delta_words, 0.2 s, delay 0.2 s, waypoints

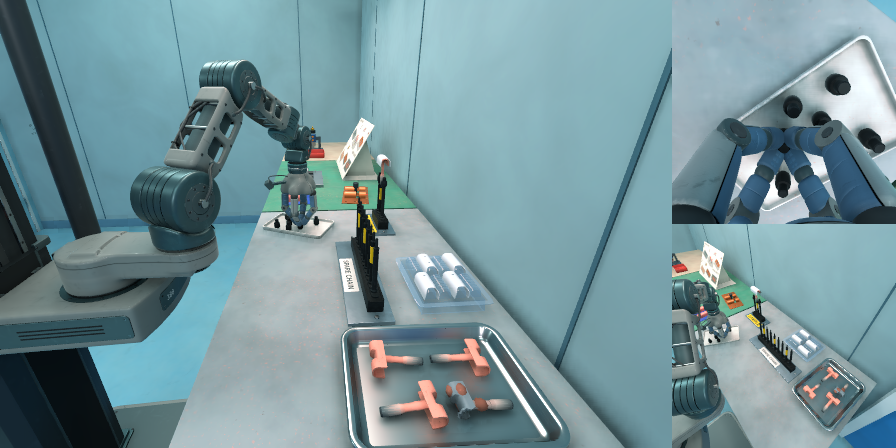R -117 398 951, 0 100 0, 19 0 98, 6, tips 0 -12 156, 12 0 158, 0 12 157, -12 0 158. Base. Camera 435, 0 40 92, 100 0 0

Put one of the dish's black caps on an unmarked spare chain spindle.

R up 20 near 1 close 6t500510494i480500488m500482489r520500488 B500500500
